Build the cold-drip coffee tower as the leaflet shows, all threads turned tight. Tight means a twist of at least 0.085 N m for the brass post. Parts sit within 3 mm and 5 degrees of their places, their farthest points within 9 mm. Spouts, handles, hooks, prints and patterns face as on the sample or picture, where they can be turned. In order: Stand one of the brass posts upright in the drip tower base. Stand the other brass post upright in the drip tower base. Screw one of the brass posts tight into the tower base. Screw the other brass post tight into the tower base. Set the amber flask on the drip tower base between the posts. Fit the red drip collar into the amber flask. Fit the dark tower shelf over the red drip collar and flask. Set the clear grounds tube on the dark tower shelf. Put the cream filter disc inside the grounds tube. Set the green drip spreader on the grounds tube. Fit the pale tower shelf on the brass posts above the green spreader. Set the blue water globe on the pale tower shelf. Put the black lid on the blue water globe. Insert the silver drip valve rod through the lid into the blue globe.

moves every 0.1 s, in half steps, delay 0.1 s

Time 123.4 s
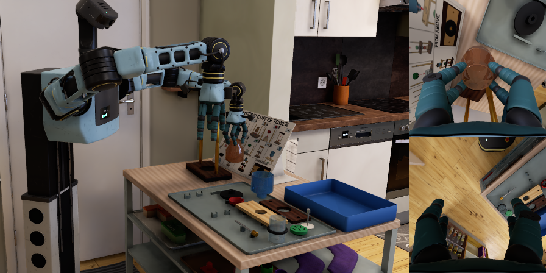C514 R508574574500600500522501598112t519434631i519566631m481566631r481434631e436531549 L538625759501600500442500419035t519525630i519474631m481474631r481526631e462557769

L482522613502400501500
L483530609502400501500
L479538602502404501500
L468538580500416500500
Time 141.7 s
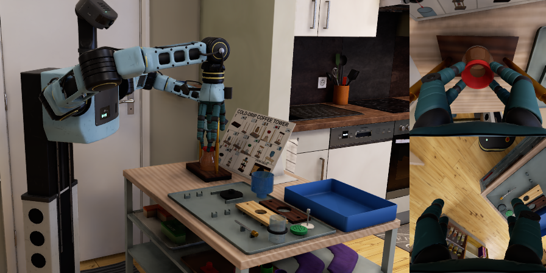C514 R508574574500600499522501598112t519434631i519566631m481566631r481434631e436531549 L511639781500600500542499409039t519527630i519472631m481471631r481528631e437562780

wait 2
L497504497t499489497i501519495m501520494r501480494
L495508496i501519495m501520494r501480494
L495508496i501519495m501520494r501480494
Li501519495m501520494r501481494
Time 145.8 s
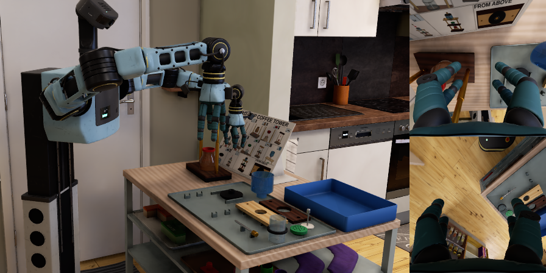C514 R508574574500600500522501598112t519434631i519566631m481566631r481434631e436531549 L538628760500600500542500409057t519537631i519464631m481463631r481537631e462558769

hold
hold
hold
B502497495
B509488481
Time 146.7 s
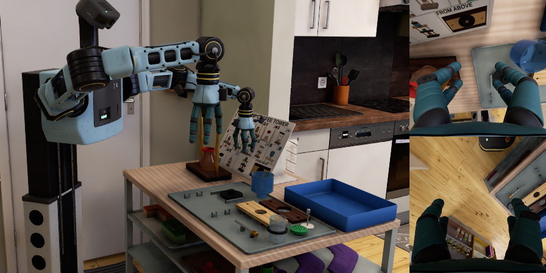C514 R503573556500600499531501595112t519434631i519566631m481566631r481434631e429532536 L550629738501600499533499406057t519537631i519464631m481463631r481537631e476558752

B517477463
B509490482
B508497488
L497504518 B517498478
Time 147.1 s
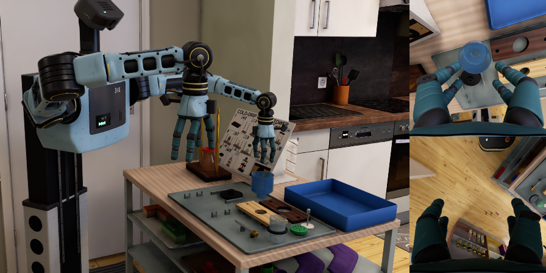C514 R495575528500600501542499591112t519434631i519566631m481566631r481434631e420531521 L563628704500600501522501403057t519537631i519464631m481463631r481537631e490558731

B530494462
B539491452
B543489449
B539490453
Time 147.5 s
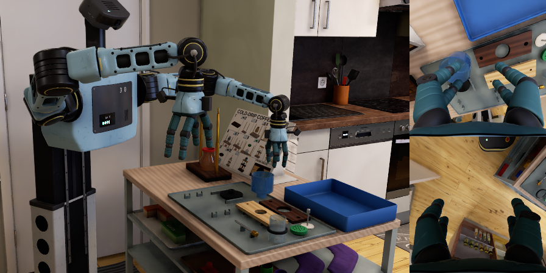C514 R494573519500600499550501587112t519434631i519566631m481566631r481434631e418531513 L576629687500600499514499401057t519537631i519464631m481463631r481537631e508558716

B530493464
B516496480
hold
hold
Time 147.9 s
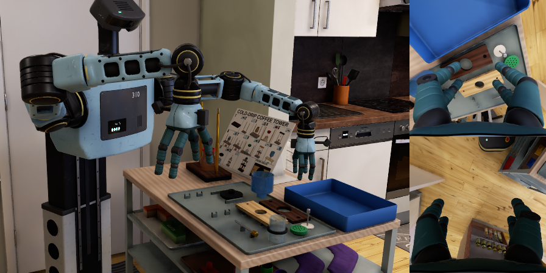C514 R491574497500600500559500581112t519434631i519566631m481566631r481434631e414531503 L592629656500600501503501400057t519537631i519464631m481463631r481537631e525558696

hold
hold
hold
hold
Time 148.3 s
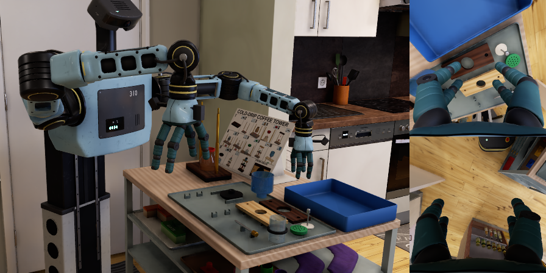C514 R490573500500600499558501581112t519434631i519566631m481566631r481434631e415531504 L590628659500600500503499400057t519537631i519464631m481463631r481537631e525558696

hold
hold
hold
hold
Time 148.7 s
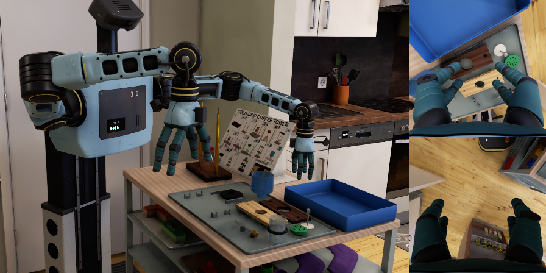C514 R491574499500600500559501581112t519434631i519566631m481566631r481434631e415531504 L591628658500600500503500400057t519537631i519464631m481463631r481537631e525558696

hold
L481498501503512503500t499507501i500492500m500493500r500507500
L459498507506524508500t499515501i500484500m500485500r500515500
L428496514510544515500m500486500r500514500
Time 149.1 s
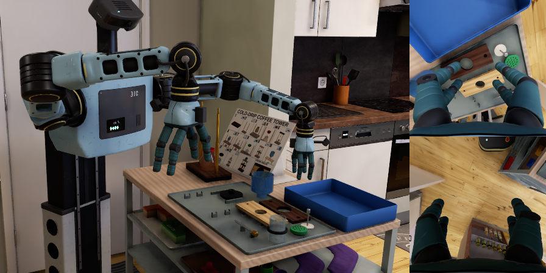C514 R491574499499600500559501581112t519434631i519566631m481566631r481434631e415531504 L590629658500600500502500400060t519539631i519462631m481462631r481538631e525558696

L404498517513560520500
L390506518518576524500
L386520517524584525500
L406544512529588524500
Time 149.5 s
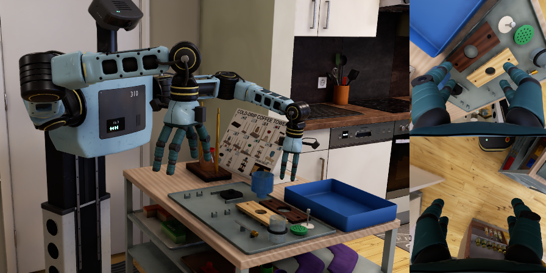C514 R491574499500600500559501581112t519434631i519566631m481566631r481434631e415531504 L577629661492599509472506404087t518552632i519449631m481449631r481551631e521558702

L429564508529584522500
L457576505526574519500
L475576501521562514500
L485564500516546509500
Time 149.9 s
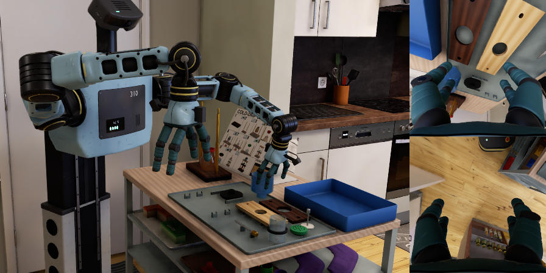C514 R490574499500600500559501581112t519434631i519566631m481566631r481434631e415531504 L564638663489595529430513430087t518552632i519448631m481448631r481552631e522560701

L492548500513534506500e521502468
L494528498508520502500
L498512499
L498502499
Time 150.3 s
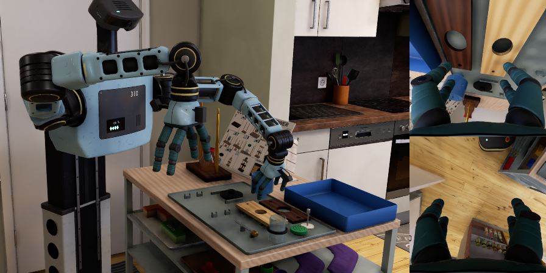C514 R491574499500600500559501581112t519434631i519566631m481566631r481434631e415531504 L563647663493592540415515450087t518552632i519448631m481448631r481552631e525561696

hold
hold
L498518501
L497536503
L497550503
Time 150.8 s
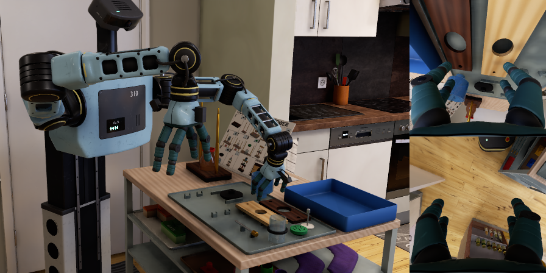C514 R491574499500600500559501581112t519434631i519566631m481566631r481434631e415531504 L563648663493591540414515451087t518552632i519448631m481448631r481552631e526561695

L498550501498500499500
L494546498
L490540499
L484526500
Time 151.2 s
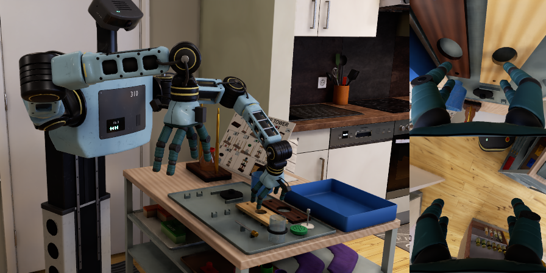C514 R491574499500600500559501581112t519434631i519566631m481566631r481434631e415531504 L563657663493592540414515450087t518552632i519448631m481448631r481552631e527564692

L478512498
L472502497
L469498498
L469498498
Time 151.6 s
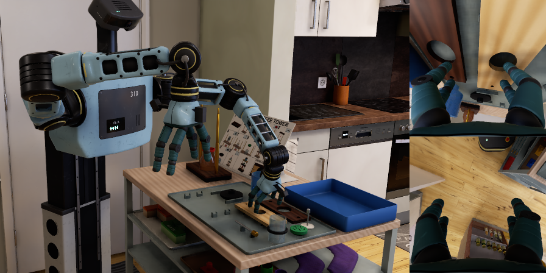C514 R491574499500600500559501581112t519434631i519566631m481566631r481434631e415531504 L560660663493592539414515450087t518552632i519448631m481448631r481552631e527565692

L474494497
L482480499
L490462499
L498446501
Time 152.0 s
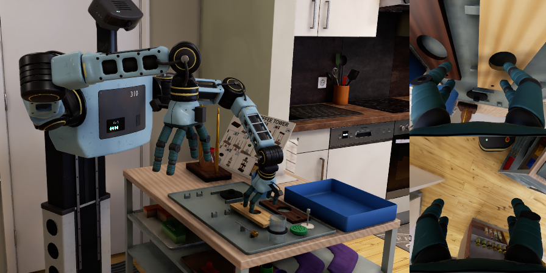C514 R491574499500600500559501581112t519434631i519566631m481566631r481434631e415531504 L556659663493592539414515451087t518552632i519448631m481448631r481552631e526564694

L507440506498500501500
L522452516488502499500
L541470532476504498500
L558486547466506495500
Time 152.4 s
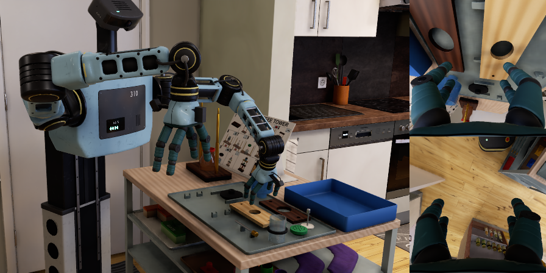C514 R490574499500600500559500581112t519434631i519566631m481566631r481434631e415531504 L557650663493593537414514450087t518552632i519448631m481448631r481552631e523562699

L568496556458506493500
L568500556458506493500
L564500553460506493500
L552500543469506494500
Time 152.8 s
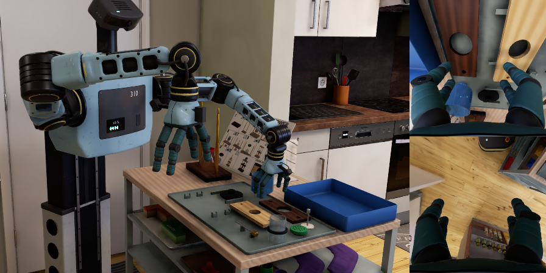C514 R491574499500600500559500581112t519434631i519566631m481566631r481434631e415531504 L567649671497599517413505451087t518552632i519448631m481448631r481552631e517562707

L541500534474504495500
L524498519
hold
L501498502499500498500
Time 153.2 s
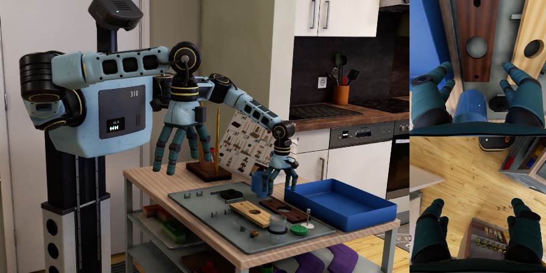C514 R491574499500600500559501581112t519434631i519566631m481566631r481434631e415531504 L575650677499600501412499453087t518552632i519448631m481448631r481552631e514562709

hold
hold
L496498499
L497494497498492499500
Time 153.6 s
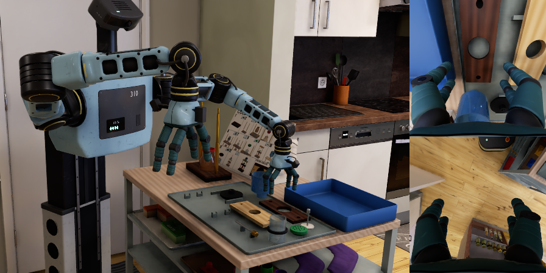C514 R491574499500600500559501581112t519434631i519566631m481566631r481434631e415531504 L576650677500600500412500453087t518552632i519448631m481448631r481552631e514562710

L500484492494480498500
L506474485490458497500
L510462478485438496500
L514458471483422493500
